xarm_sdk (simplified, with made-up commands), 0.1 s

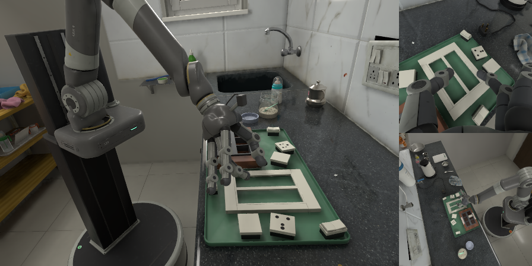R 676 43 96, 72 -16 -68, -14 -99 8, 52, tips 0 -39 176, 30 123 159, 0 36 178, -30 122 159. Base. Camera 864 -397 444, -54 70 -46, 82 57 -9
arm.set_servo_cartesian([676.1, 43.5, 96.0, 173.7, -46.8, -3.7])
arm.set_gripper_position(290)
arm.move_thumb(0.0, -38.7, 176.3)
arm.move_index(30.3, 122.8, 158.7)
arm.move_middle(0.0, 36.5, 178.3)
arm.move_ring(-30.3, 122.0, 159.4)
base.move(0.0, 0.0, 0.0)

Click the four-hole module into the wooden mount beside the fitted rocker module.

arm.set_servo_cartesian([697.7, 23.7, 92.1, 173.4, -46.6, 2.7])
arm.set_gripper_position(288)
arm.move_thumb(0.0, -38.9, 176.3)
arm.move_index(30.3, 125.2, 156.7)
arm.move_middle(0.0, 36.8, 178.1)
arm.move_ring(-30.3, 125.9, 155.6)
